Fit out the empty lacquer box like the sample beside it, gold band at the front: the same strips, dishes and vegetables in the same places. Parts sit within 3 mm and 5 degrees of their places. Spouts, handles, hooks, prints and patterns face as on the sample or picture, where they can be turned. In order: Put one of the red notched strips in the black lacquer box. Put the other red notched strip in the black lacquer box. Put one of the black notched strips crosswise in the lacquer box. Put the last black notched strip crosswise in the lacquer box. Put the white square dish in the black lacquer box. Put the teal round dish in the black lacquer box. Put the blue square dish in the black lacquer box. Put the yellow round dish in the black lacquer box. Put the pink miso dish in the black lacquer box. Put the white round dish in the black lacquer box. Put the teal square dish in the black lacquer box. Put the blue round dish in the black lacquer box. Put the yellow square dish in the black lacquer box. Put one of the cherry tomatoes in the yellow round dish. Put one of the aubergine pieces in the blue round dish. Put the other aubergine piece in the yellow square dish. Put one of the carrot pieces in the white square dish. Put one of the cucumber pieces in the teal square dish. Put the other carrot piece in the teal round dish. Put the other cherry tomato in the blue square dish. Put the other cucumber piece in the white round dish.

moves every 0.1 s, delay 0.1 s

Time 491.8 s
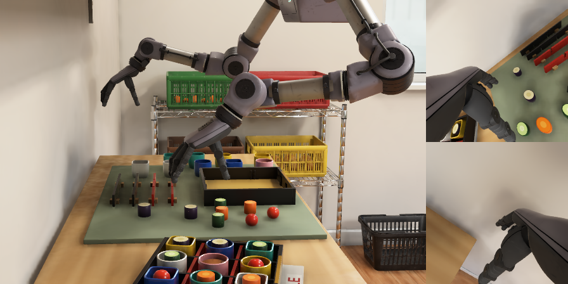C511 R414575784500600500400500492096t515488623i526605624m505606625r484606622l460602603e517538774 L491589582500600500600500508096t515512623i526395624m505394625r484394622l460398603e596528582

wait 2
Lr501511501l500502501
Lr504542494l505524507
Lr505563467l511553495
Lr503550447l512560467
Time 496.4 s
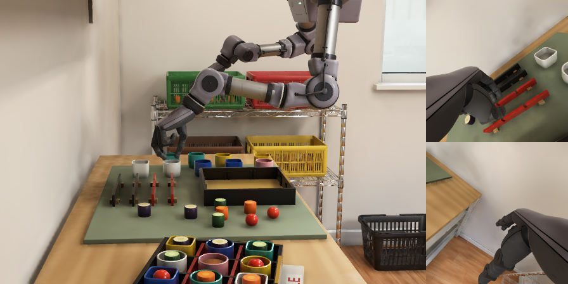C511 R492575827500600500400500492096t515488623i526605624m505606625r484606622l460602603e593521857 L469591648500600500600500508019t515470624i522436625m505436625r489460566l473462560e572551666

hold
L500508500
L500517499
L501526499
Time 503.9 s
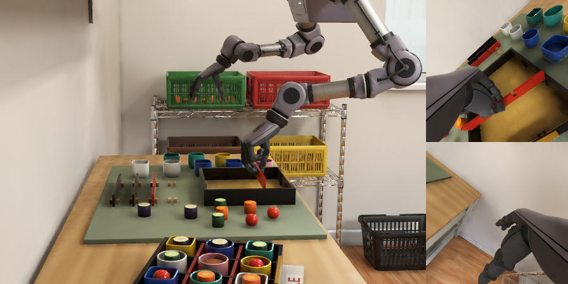C511 R492575827500600500400500492096t515488623i526605624m505606625r484606622l460602603e593521857 L529603652509600498599491507001t517463625i521447624m505447625r489460566l473462560e627535664

L499502500501500500500
L500502500
L500501500501500500500
hold
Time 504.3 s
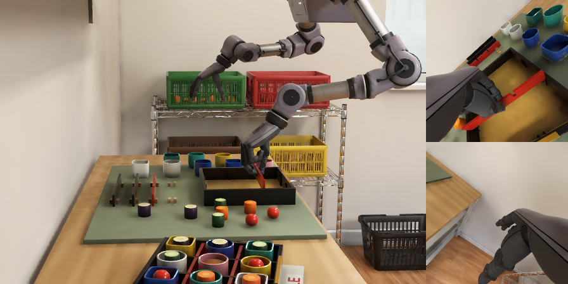C511 R492575827500600500400500492096t515488623i526605624m505606625r484606622l460602603e593521857 L528604652509600499599491507001t517463625i521447624m505447625r489460566l473462560e627535663

hold
L500505500
L501510500500500501500
L501513500
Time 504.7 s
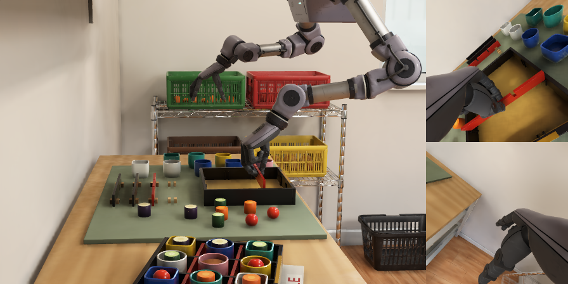C511 R492575827500600500400500492096t515488623i526605624m505606625r484606622l460602603e593521857 L528605652509600499599491507001t517463625i521447624m505447625r489460566l473462560e626536664

L501512500
L499510500500500501500
L499507500
hold
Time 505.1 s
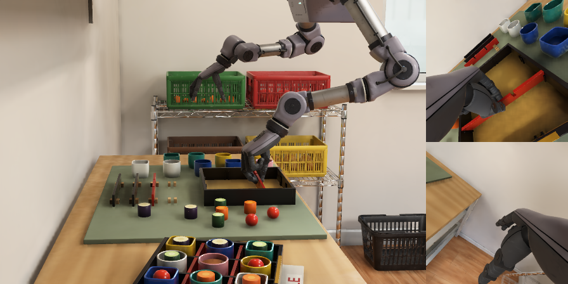C511 R492575827500600500400500492096t515488623i526605624m505606625r484606622l460602603e593521857 L528610652508600499600493507001t517464626i521448624m505447625r489460566l473462560e626537665

L500501500
hold
hold
L500500500t500499499i500501500m500499500
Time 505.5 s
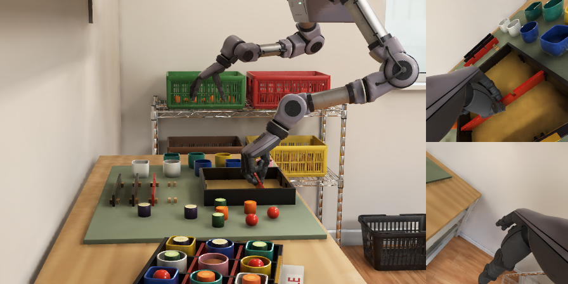C511 R492575827500600500400500492096t515488623i526605624m505606625r484606622l460602603e593521857 L528610652507600499600493507001t517464626i521448624m505447625r489460566l473462560e626537665

Lt499500500i500501500m500501500
Lt500501500i500499500m500499500
hold
Li500499500m500498500
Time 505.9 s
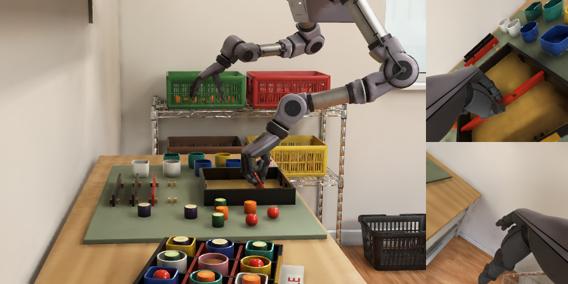C511 R492575827500600500400500492096t515488623i526605624m505606625r484606622l460602603e593521857 L528610652507600499600493507004t516466626i521446624m505446625r489460566l473462560e626537665

L500498500t500501500i500499500m500498500
L500488500500500501500t500505500i501495500m500495500
L499477499t500507499i501490500m500492500
L492467499t499504499i501491501m500493500
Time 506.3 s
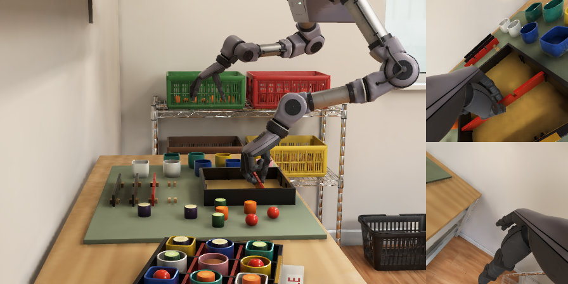C511 R492575827500600500400500492096t515488623i526605624m505606625r484606622l460602603e593520857 L528607652507600499600494507011t516468626i521443624m505442625r489460566l473462560e627535663

L482464499
L465475498500499501500i500499500m500498500
L451490496500499502500t499499500
L443499496
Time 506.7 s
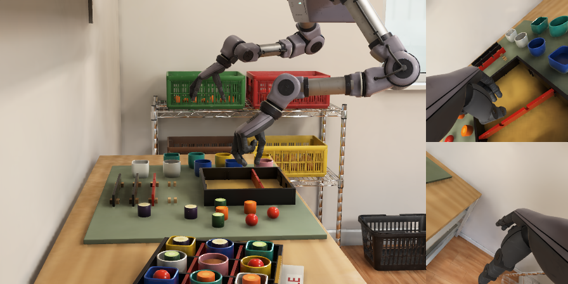C511 R492575827500600500400500492096t515488623i526605624m505606625r484606622l460602603e593521857 L518595651506600499600495507020t515471625i522436625m505436625r489460566l473462560e617540661

L443500496500500501500
L442500496500500501500i500500501
L443500496500500502500
L444500496
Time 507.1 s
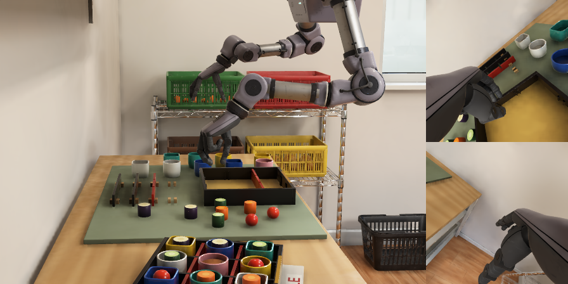C511 R492575827500600500400500492096t515488623i526605624m505606625r484606622l460602603e593521857 L494595649504600499600496507019t515470625i522436625m505436625r489460566l473462560e593549664

L444500496500500502500
L444499496
L446501496500500502500
L452510497
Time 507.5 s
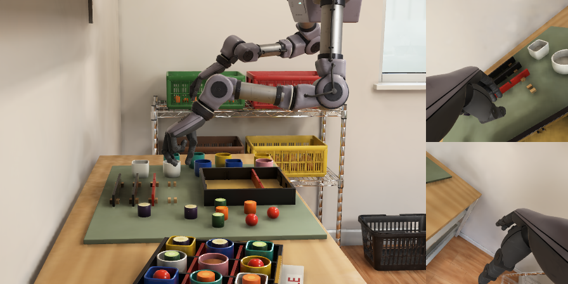C511 R492575827500600500400500492096t515488623i526605624m505606625r484606622l460602603e593521857 L470596647502600500600498507019t515470625i522436626m505436625r489460566l473462560e570551667

L461521497500499502500
L477525498
L492523500
L501515500
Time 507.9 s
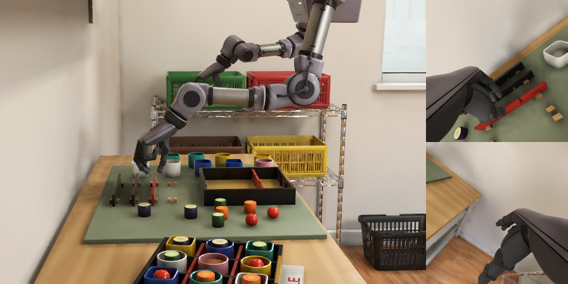C511 R492575827500600500400500492096t515488623i526605624m505606625r484606622l460602603e593521857 L456603646500600500600500508019t515470625i522436626m505436625r489460566l473462560e558549669

hold
L501501499
hold
hold
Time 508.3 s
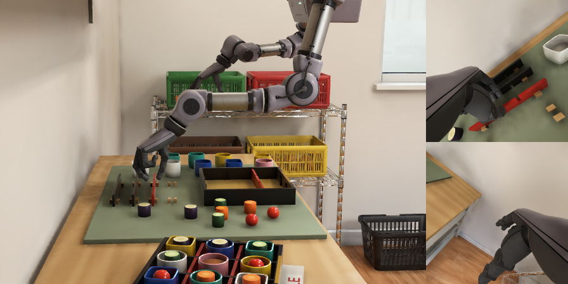C511 R492575827500600500400500492096t515488623i526605624m505606625r484606622l460602603e593521857 L457606646500600500600500508019t515470625i522436626m505436625r489460566l473462560e558549669

hold
hold
L500500499
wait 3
L500507500
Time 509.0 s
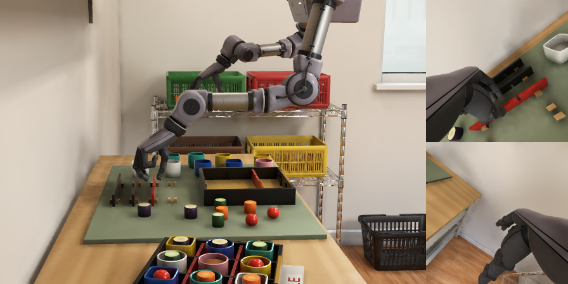C511 R492575827500600500400500492096t515488623i526605624m505606625r484606622l460602603e593521857 L457606646500600500600500508019t515470625i522436626m505436625r489460566l473462560e558549669

L500513500
L500515501
L500513501
L500508500
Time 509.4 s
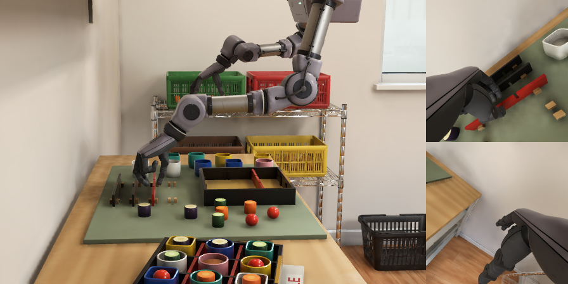C511 R492575827500600500400500492096t515488623i526605624m505606625r484606622l460602603e593521857 L457611646500600500600500508019t515470625i522436626m505436625r489460566l473462560e557549670

hold
L500500500
hold
Lt502491500i499507500m500507500
Lm500507501
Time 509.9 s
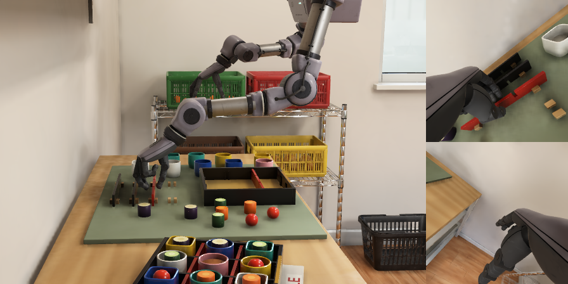C511 R492575827500600500400500492096t515488623i526605624m505606625r484606622l460602603e593521857 L457612646500600500600500508019t515470625i522437626m505436625r489460566l473462560e557549670

Li499508499m500507501
Lt501496499i499507498m500505499
Lt501496499m500503499
Lt501494498i499508497
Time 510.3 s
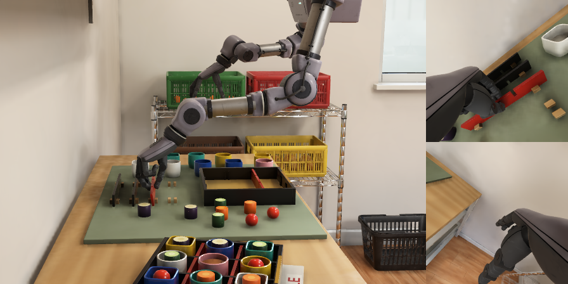C511 R492575827500600500400500492096t515488623i526605624m505606625r484606622l460602603e593521857 L457612646500600500600500508003t516463625i521445625m505444626r489460566l473462560e557549670

Lt501492498i499510496m500503499
Lt501490497i499512495m500504499
Lt502488496i499512495m500504499
Lt502485496i499512495
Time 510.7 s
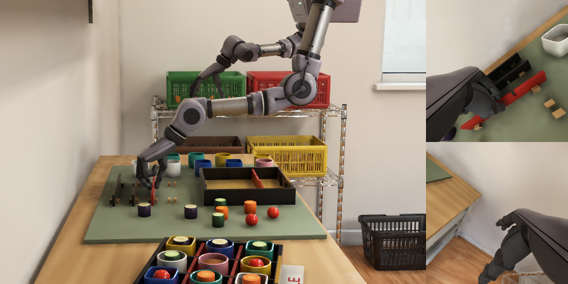C511 R492575827500600500400500492096t515488623i526605624m505606625r484606622l460602603e593521857 L457612646500600500600500508002t516464625i521447624m505446625r489460566l473462560e557549670

Lt503483495
hold
hold
L500489500
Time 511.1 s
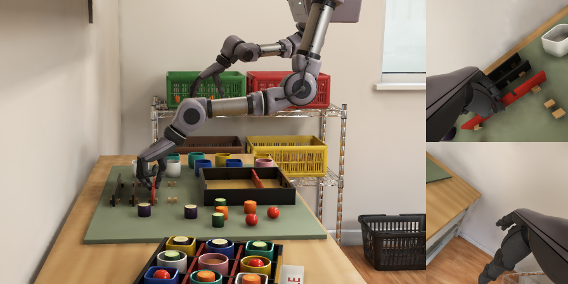C511 R492575827500600500400500492096t515488623i526605624m505606625r484606622l460602603e593521857 L457612646500600500600500508001t517463625i521447625m505446626r489460566l473462560e557549670

L501476500
L507462500
L517457501
L534466502
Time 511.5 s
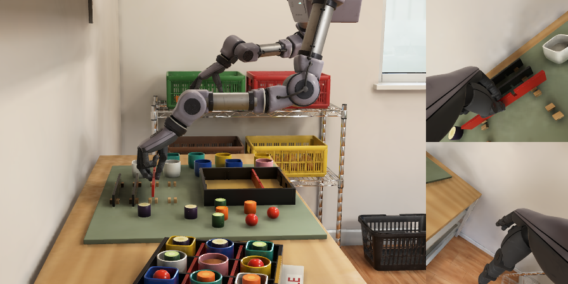C511 R492575827500600500400500492096t515488623i526605624m505606625r484606622l460602603e593520857 L459601647499600500600501508001t517463625i521447625m505446626r489460566l473462560e562550668

L549480503
L558493504
L558498504
L559500505
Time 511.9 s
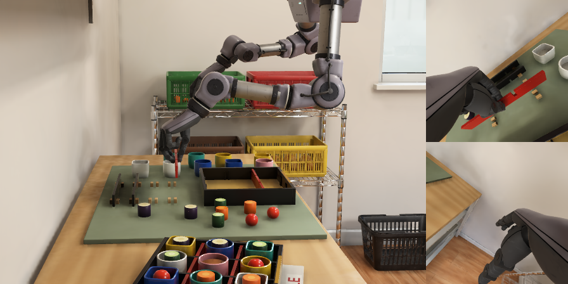C511 R492575827500600500400500492096t515488623i526605624m505606625r484606622l460602603e593520857 L478593648499600500600501508001t517463625i521447625m505446626r489460566l473462560e585551665

L557502504
L556505504
L552509504
L536513503
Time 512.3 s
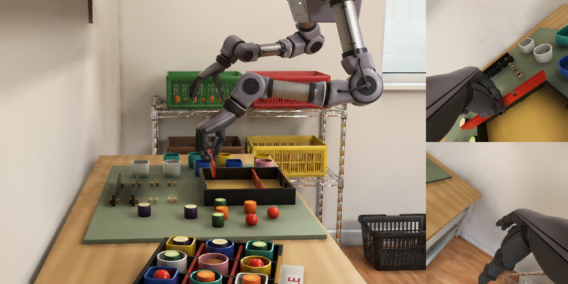C511 R492575827500600500400500492096t515488623i526605624m505606625r484606622l460602603e593520857 L502594650500600500600500508001t517463625i521447625m505446626r489460566l473462560e609544662

L519516501
L507512500
hold
hold
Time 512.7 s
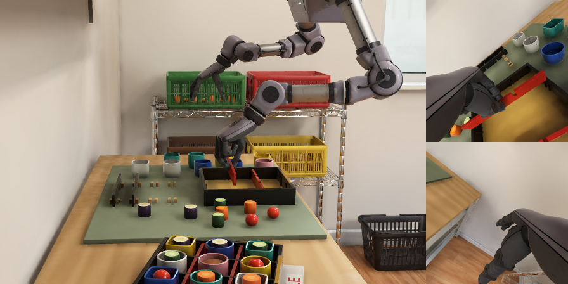C511 R492575827500600500400500492096t515488623i526605624m505606625r484606622l460602603e593521857 L510599651500600500600500508001t517463625i521447625m505446626r489460566l473462560e614542662

hold
L500501500498500498500
L500502499496500497500
L499503500496500497500
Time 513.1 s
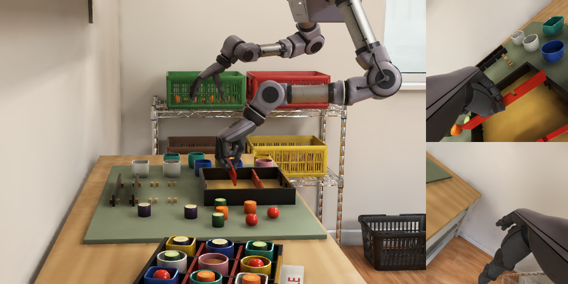C511 R492575827500600500400500492096t515488623i526605624m505606625r484606622l460602603e593521857 L510600650502600497600498508001t517463625i521447625m505446626r489460566l473462560e613543664

L500504500
L500503501
L500503501
L500503501501500501500
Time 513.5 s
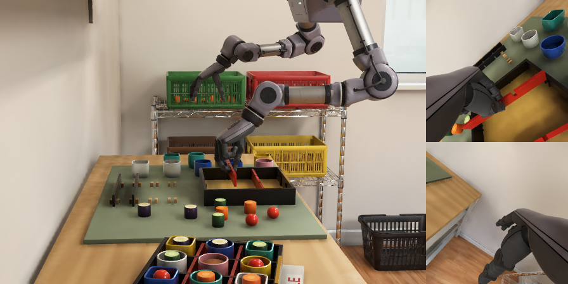C511 R492575827500600500400500492096t515488623i526605624m505606625r484606622l460602603e593521857 L510601650503600495600497508001t517463625i521447625m505446626r489460566l473462560e612544666

L500503500502500501500
hold
hold
hold
